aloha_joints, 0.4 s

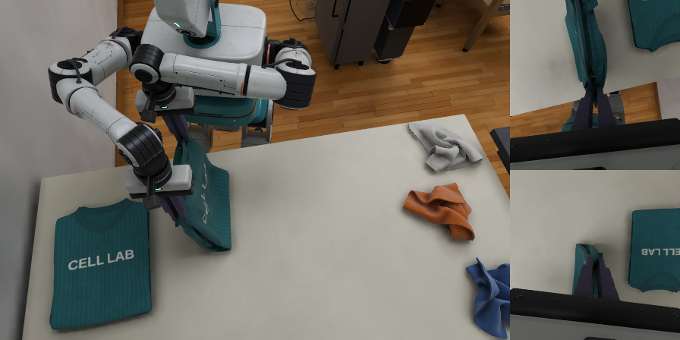R joints 120 3 -97 57 -65 93 46, 537 15 1071, 13 10 -99, 15 -99 -8, 10. L joints 125 6 -84 93 -56 102 99, 321 -22 1072, 3 9 -100, 15 -99 -8, 10. Torso joints 277. Base. Camera 807 242 1871, -45 -7 -89, -12 99 -2
[2.188, 0.099, -1.469, 1.615, -0.973, 1.774, 1.729, 0.07, 2.094, 0.060, -1.693, 0.999, -1.132, 1.618, 0.810, 0.08, 0.277, 0.000, 0.000, 0.000]

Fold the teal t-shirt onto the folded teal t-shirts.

[2.352, 0.049, -1.565, 1.459, -0.925, 1.842, 1.388, 0.04, 2.147, 0.097, -1.684, 0.924, -1.122, 1.621, 0.910, 0.04, 0.278, 0.000, 0.000, 0.000]
